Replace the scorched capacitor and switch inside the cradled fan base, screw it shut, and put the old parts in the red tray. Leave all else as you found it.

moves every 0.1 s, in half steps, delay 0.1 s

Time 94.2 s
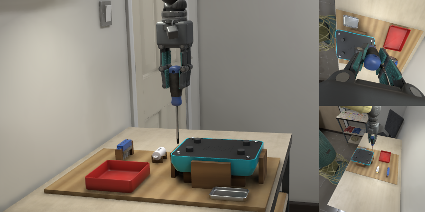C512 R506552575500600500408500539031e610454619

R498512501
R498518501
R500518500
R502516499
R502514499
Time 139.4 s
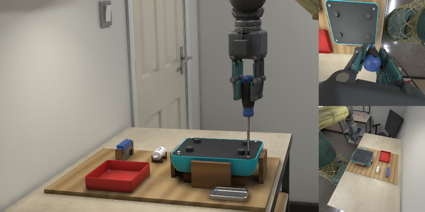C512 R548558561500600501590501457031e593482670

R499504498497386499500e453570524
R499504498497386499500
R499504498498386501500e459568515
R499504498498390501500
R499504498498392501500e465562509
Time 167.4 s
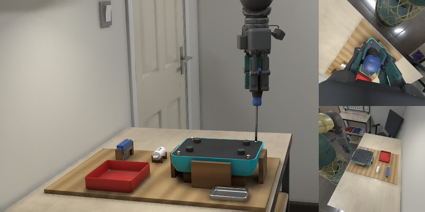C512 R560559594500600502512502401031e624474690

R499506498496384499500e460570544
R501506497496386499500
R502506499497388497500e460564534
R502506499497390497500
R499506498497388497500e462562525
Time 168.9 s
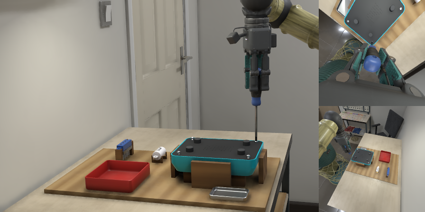C512 R560559594500600501479499598031e597517706

R501506497497454499500
hold
R501506497497498499500
hold
R499500498
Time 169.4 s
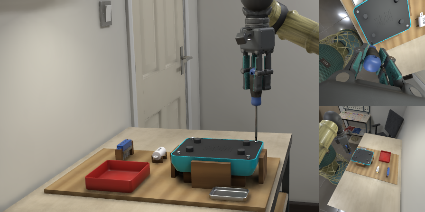C512 R560559594499600501450498587031e594522706

R501488497
R501480497497520499500
R499484498499564498500e519466500
R499492498500596500500e525458498
R500496500500604500500e527458498
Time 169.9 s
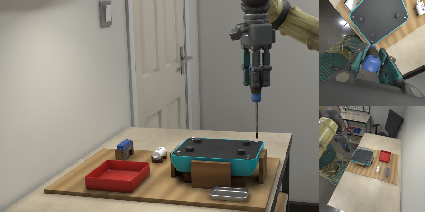C512 R560556594500600500470500595031e596519706

R500496500500606500500
R500496500502608499500e532448494
R502496499502608499500
R500496500500610500500e530452490
R500496500500612500500
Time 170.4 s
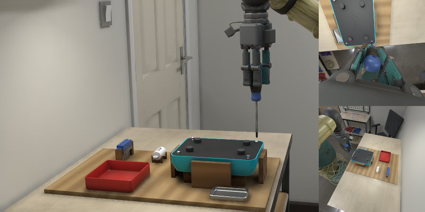C512 R560556594500600500572500570031e604505705

R500498500500612500500e533450485
R501496497502612499500e532452483
R501496497502614499500
R500496500500612500500e537446478
R500496500500612500500
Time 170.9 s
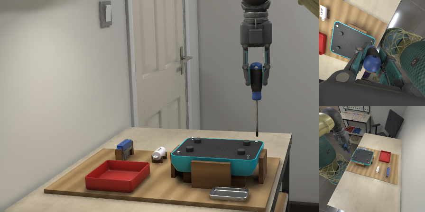C512 R560555594500600500598500481031e613491700

R500496500500612500500e538446473
R500496500502614499500
R500496500502616499500e542442461
R499496498500618500500
R500496500500618500500e547440451
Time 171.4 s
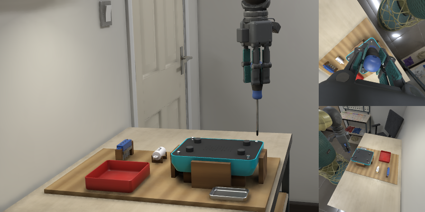C512 R560554594501600500520500402031e624476692

R500496500502618499500e548438447
R500496500502618499500e549438438
R499496498501618502500e553436430
R500496500501616502500
R500496500502618499500e555440411
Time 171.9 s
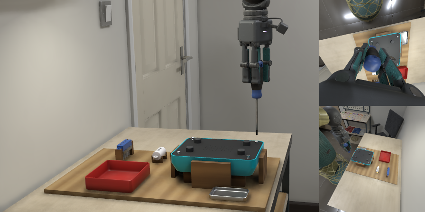C512 R560554594500600500428500431031e637459677

R502496499502618499500e554446405
R500496500500596500500
R500496500501550502500
hold
hold
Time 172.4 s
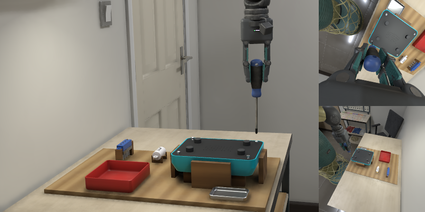C512 R560553594500600500401500513031e650447656

hold
R500508500e487508517
R500516500e479512526
R499520503e478514524
R500518500e480514523
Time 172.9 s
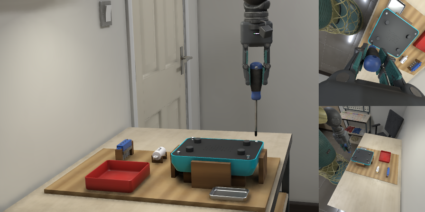C512 R559556594500600500401500512031e648448658

R501514497e482514523
R500512500e483512520
R500510500499500498500e484514522
R500508500499492498500e481518527
R499506498500450500500e470532552
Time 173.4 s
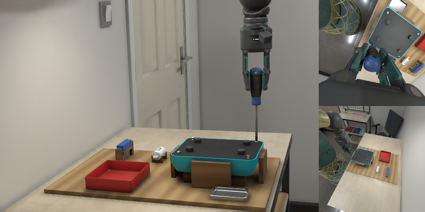C512 R559559594500600500401500511031e643451664

R499508498498406501500e453552576
R498508501497386499500e445564585
R496508501499380498500e443570579
R497504499500380500500e446570568
R499504498500382500500
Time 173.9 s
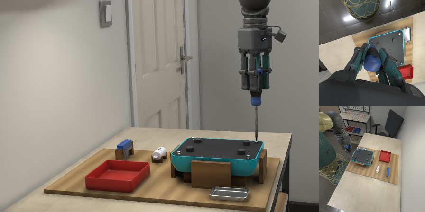C512 R559559594500600500430500429031e632465682

R501504497498394501500
R501504497498404501500
R501504497498406501500
R499504498497398499500e463552535
R499504498497388499500e457560537
